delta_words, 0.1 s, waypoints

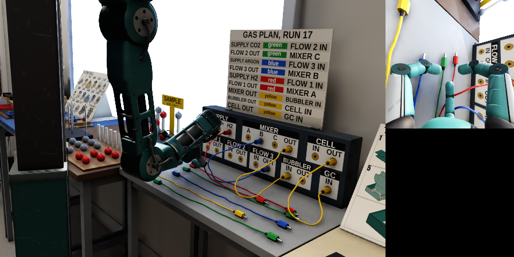R -6 399 1260, 0 61 79, 87 -40 30, 37, tips 0 -27 136, 23 13 136, -23 13 136. Base. Camera 456, 1 22 98, 100 -3 0

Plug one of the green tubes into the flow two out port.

R right 5 down 25 away 35 tipnear 11 ccw 2 close 1t500500500i500500500m500500500 B500500500
